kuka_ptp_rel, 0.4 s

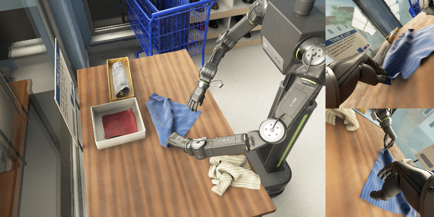R joints 21 30 -54 108 22 -58 19, 437 -37 861, 2 1 -100, 77 64 2, 42, tips 13 12 104, 18 67 105, 3 67 105, -10 67 102, -23 68 92. L joints 43 31 -62 54 -48 30 91, 615 147 847, 26 -34 -90, -56 71 -43, 0, tips 13 -31 105, 21 -38 104, 5 -39 106, -11 -38 103, -24 -40 92. Torso joints 828. Base. Camera 770 876 1906, -11 -67 -74, -98 19 -3

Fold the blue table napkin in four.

R: PTP_REL {A1 -0.65, A2 -0.52, A3 -0.43, A4 -2.15, A5 -0.75, A6 2.09, A7 -0.38}
